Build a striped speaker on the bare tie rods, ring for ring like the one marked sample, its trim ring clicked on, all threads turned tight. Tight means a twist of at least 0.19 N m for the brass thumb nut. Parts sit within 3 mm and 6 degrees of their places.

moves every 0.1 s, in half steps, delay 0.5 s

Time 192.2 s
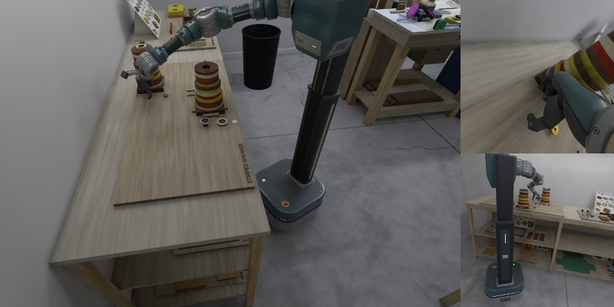C545 R395670523500600500442500581041t515508617i515586617m506543574r490540566l479539560e478595545

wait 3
R504510501496500497500
R504522501495500495500
R504526501494500497500
R504518499
R504512501
R504508499
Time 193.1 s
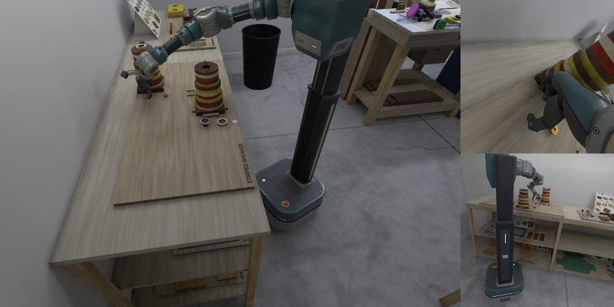C545 R395670523500600500442500581041t515508617i515586617m506543574r490540566l479539560e478595545

R504504499
hold
hold
R507500497i500499501
R509500493
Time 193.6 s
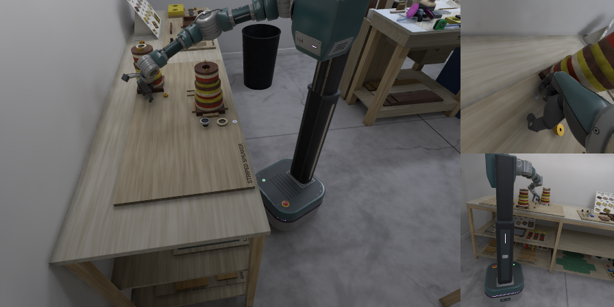C545 R395675523502600497442504581041t515508617i515586617m506543574r490540566l479539560e478598543

R514500488e497496492
R517502482
R520502477
R520502477
R514502486i500497500
Ri501497500
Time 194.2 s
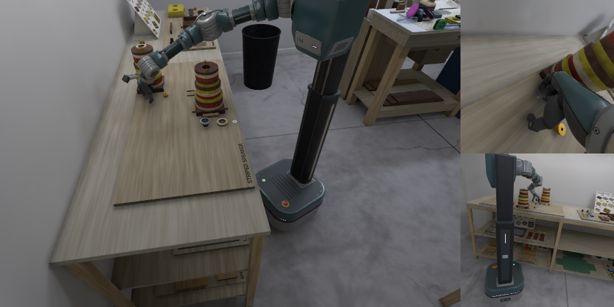C545 R396676523502600497442503581042t515508617i515587618m506543574r490540566l479539560e478598543

hold
Ri501497500
R507500495
R512500490
R517500482
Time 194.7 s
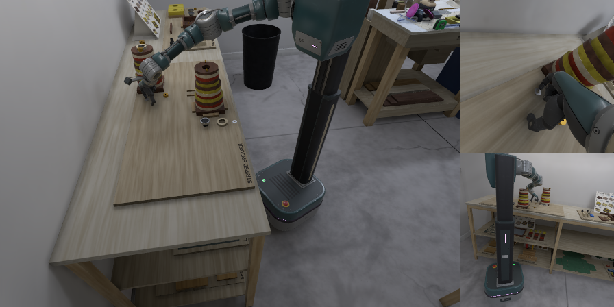C545 R399676519502600497442503581042t515508617i515587618m506543574r490540566l479539560e478597543

R519500479
R522500475
R522500473
R520500475i500499501
R514494486
R506488499500498500500t500503496i499497496
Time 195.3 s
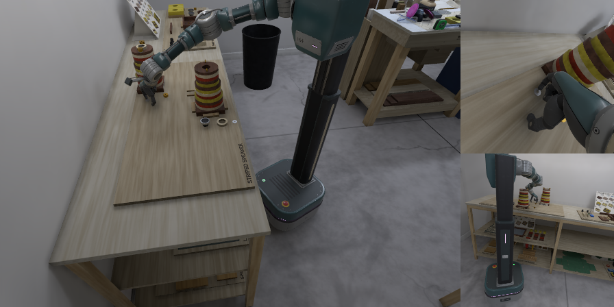C545 R400676517502600497442503581041t515508617i515585618m506543574r490540566l479539560e478597543

R499484508500488500500t501509489i500492489
R494482511502478500500t502512490i501490490
R494482513502472502500t502511493i502491494
R494484513502470502500t500502500i500500499
R496484514502470502500t500508498i501492497m500500498r500500498l500500498
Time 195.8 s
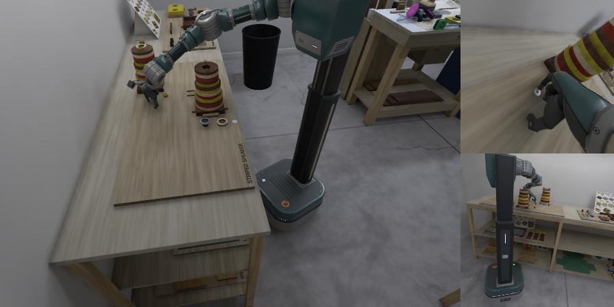C545 R404676511502600497442503581041t515508617i515584618m506543574r490540566l479539560e478597542

R494484513502470502500t500501500i500497500m500501500r500499500l499500500e503486533
R494484511502470502500t501502499r500499500l500499500e505486533
R496486512502472502500m500500501r500500501l500500501e504486529
R499490508500482502500t501506498i501493497m500500498r500501499l501500499
Rt500501500i500501500m500499500r500501500l500501500
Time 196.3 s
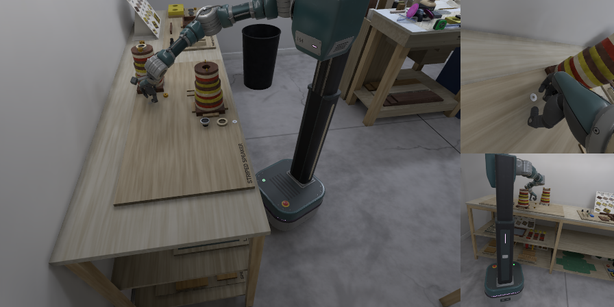C545 R402672514502600499427502569022t516521607i517573608m506543574r490540566l479539560e478595550

Ri500502500
Rm500500501l500500501
hold
hold
R505518497
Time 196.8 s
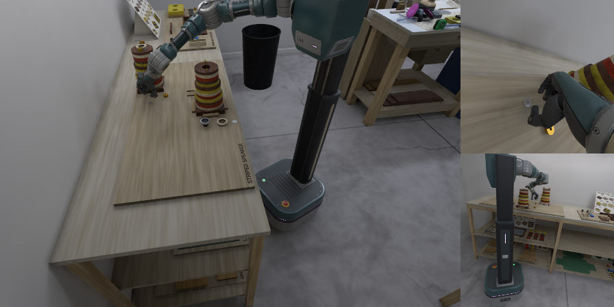C545 R400669518500600500413500549017t517524606i517568607m506544574r490540566l479539559e479591559

R505536495
R505542495
R503534496
R502524498
R504514499
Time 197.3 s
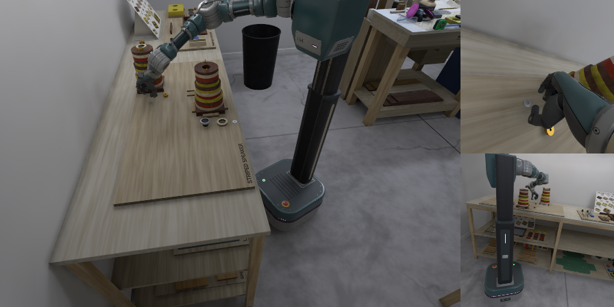C545 R400669517500600500413500549018t517524606i517570607m506544574r490540566l479539560e479591559

R504506501
hold
hold
hold
hold
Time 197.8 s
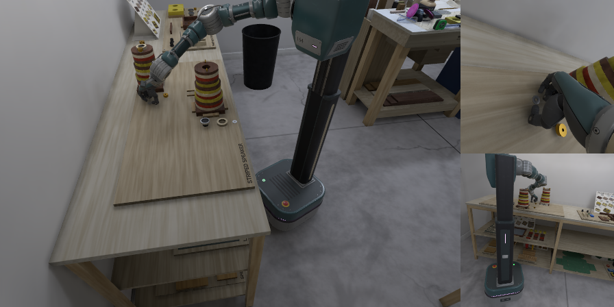C545 R400678516500600500413500549018t517524606i517570607m506544574r490540566l479539560e480596555

R502500500
hold
hold
R504500499i500500501
Rt500499500
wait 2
Rt501503500i500498500
Rt501509500i501492500
Rt500504500i500499500
Rt500502499i500498499m500500498r500500498l500500498
Rt500502499i500498499m500500497r500500497l501500497
Rm500500497
Rm500500497r500500497l501501497
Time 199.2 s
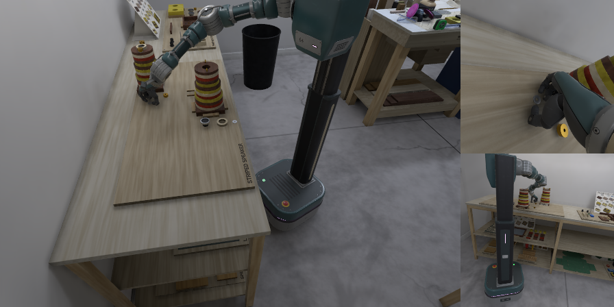C545 R400679517500600500413500549018t517524606i517570607m506544574r490540566l479539560e480596555

Rt500502500i500497500m500500497r500500497
Rm500500497l500500498
Rt500502500i500497500m500500497r500500497l500500498
R504492501t501503499m500500497l500500498
R504486501i501496499m500500497r500501497l500501498
R502480500t501504499m500500497l500501498
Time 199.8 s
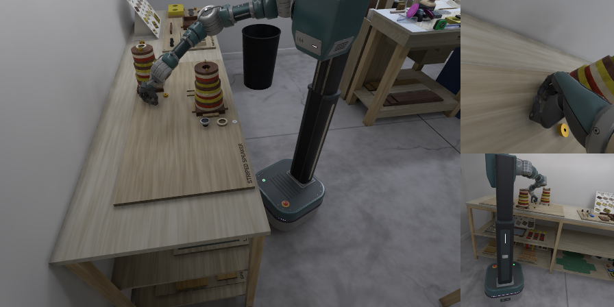C545 R400679516500600500413500549008t517531605i518564606m506544571r490540563l479539557e480597555

R502478500t500504499m500501498
R502476498r500501499l500501499
R504478499
R504486501
R502494500
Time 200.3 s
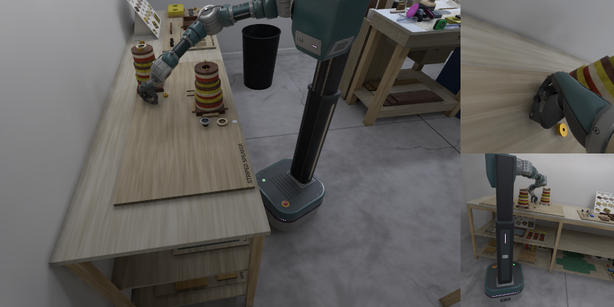C545 R401678517500600500413500549007t518531606i518563607m507544566r490540559l479540553e480596555

hold
hold
R504466499
R510432499e497466520
R526404500500502500500
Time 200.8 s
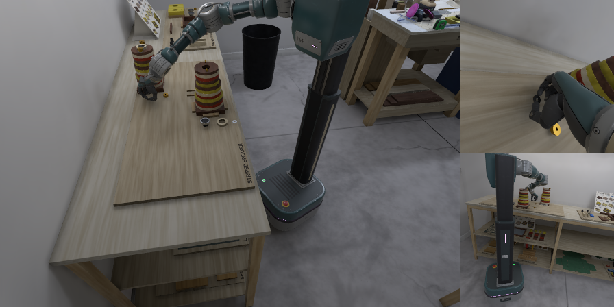C545 R400673517500600500413500549007t518531606i518562607m507545564r490542557l478542552e480594557

R546396501
R565394499500504500500
R575394499500506500500
R579396497502506498500e513460538
R579396496502504498500e513460534
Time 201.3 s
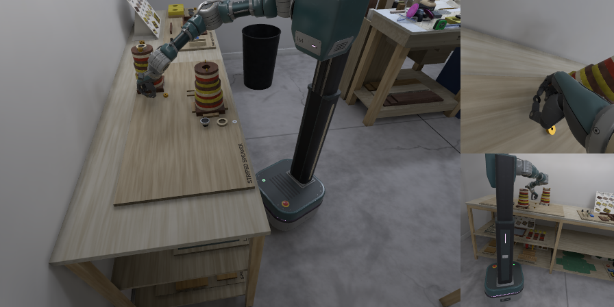C545 R401667516500600500413500549007t518531607i518562607m507545564r490542557l478542552e479590560

R581398496500504498500e512466528
R585402496500506498500e510470526
R595414498500506498500
R606426495500504498500
R618450495500504498500
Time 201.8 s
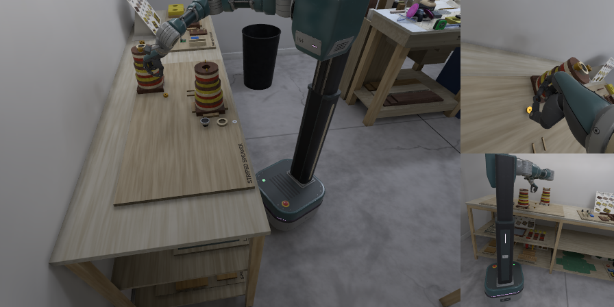C545 R416640516499600500415499552007t518531607i518562607m507545564r490542557l478542552e483580573

R626468494500506498500
R628488495502506498500
R620500495502504498500e504454503
R593516498500504498500e503460496
R565526499e501484496
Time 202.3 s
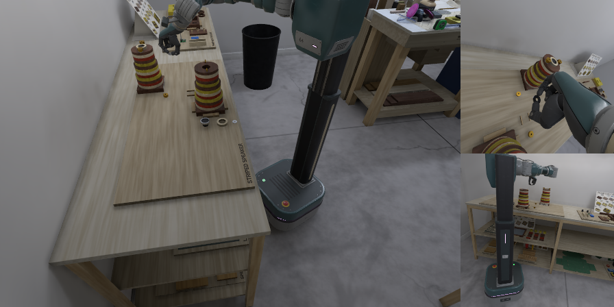C545 R440616515499600500417499555007t518531607i518562607m507545564r490542557l478542552e486572580

R535528499e500496498
R512520498e502496502
hold
hold
hold
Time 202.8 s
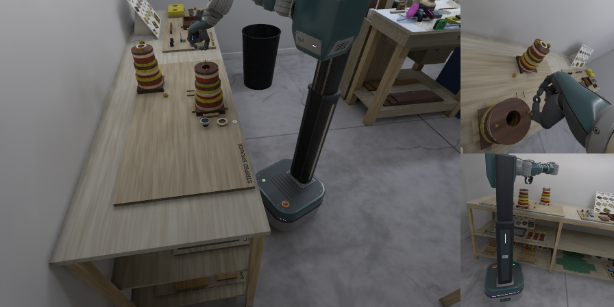C545 R469613514498600500419499559007t518531607i518562607m507545564r490542557l478542552e487566581

R503516496e500498500
R503530494e498494498
R502530498e501498496
R502520502
R504510503
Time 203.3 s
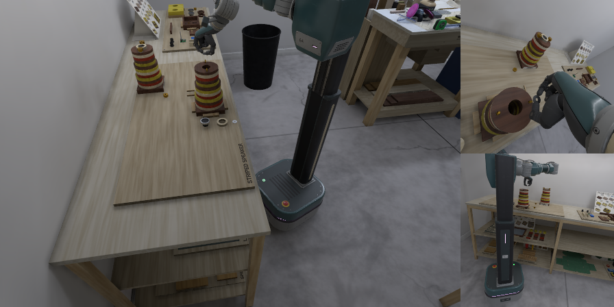C545 R473618514500600500419500559007t518531607i518562607m507545564r490542557l478542552e487565580

hold
hold
hold
hold
hold
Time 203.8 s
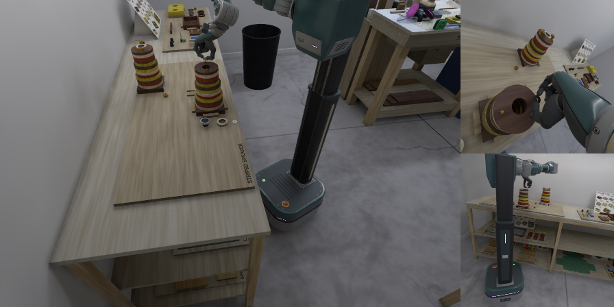C545 R473623514500600500419500559007t518531607i518562607m507545564r490542557l478542552e486565579

R502500500
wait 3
R502500500
R501502504
R503504505
R503506505
R504504501
R502502498
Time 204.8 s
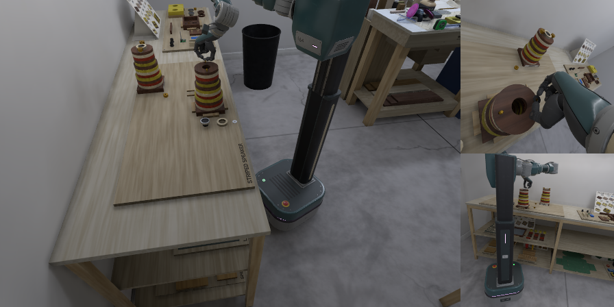C545 R473624514500600500419500559007t518531607i518562607m507545564r490542557l478542552e486565579

Rt500505498r499501499
hold
hold
R504500499
R504502499
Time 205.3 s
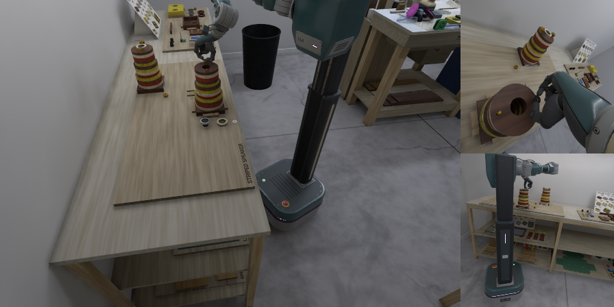C545 R473625515500600500419500559007t518531607i518562607m507545564r490542557l478542552e487566580

hold
hold
hold
R504506499t501509496i501492497m500500501r500500501
R504514499
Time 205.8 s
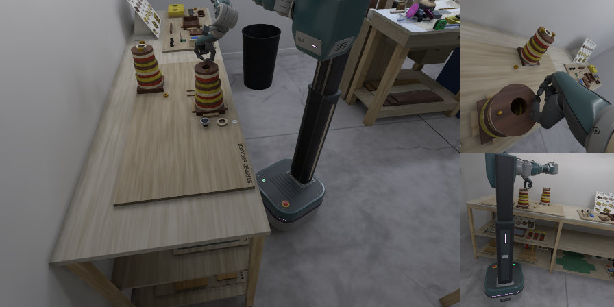C545 R473625515500600500419500559007t517531607i518562607m507545564r490543556l478542552e487566580

R502512498t500503499i500497499m500500501r500500501
Rt500499500i500501500m500500499r500500499
Rt500498500i500502500m500500499
Rt500497501i500503500
Rt500496500i500503500
Rt500495502i500505500
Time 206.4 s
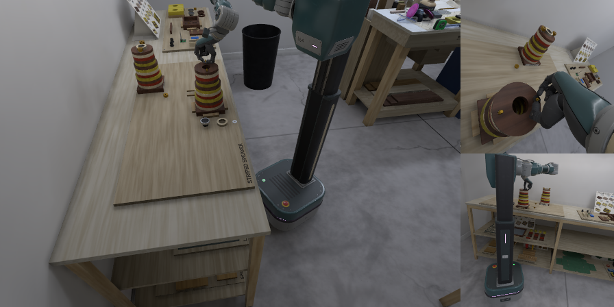C545 R473628515500600500419500559007t518532607i518562608m506545565r490542557l478542552e487566580

Rt500495501
Rt500496500i500502500
hold
hold
Rt499499500
hold
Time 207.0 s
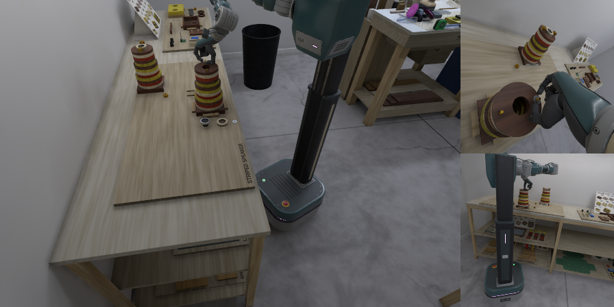C545 R473628515500600500419500559013t517528607i518567608m507545564r490542557l478542552e487567580

Rt499500500
Ri500499500
R504494501t500501500
R504466499
R505436495502498500500t500499500i499502500m500499503r500499502l500499502
R512424473502484500500m500500506r500497503l500500503e499462490
R522430447500466500500m500499507r500499506l501498505e495454481
R535456414500442500500m500500506r500499504l500500503e485464461
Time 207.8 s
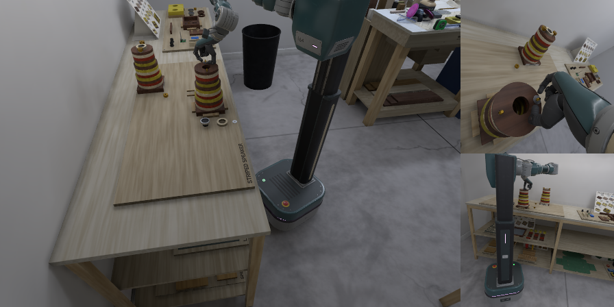C545 R473628515500600500419500559017t517524607i518568608m507545564r490542557l478542552e487567580

R544488393502424500500i500501500m500500505r500500503e477482450
R548520392502414500500r500500502l501499503e478498454
R550544404500412500500r500500502e484514471
R553568427498410498500r500500502e492534499
R552586447498410498500r500500502e499548518
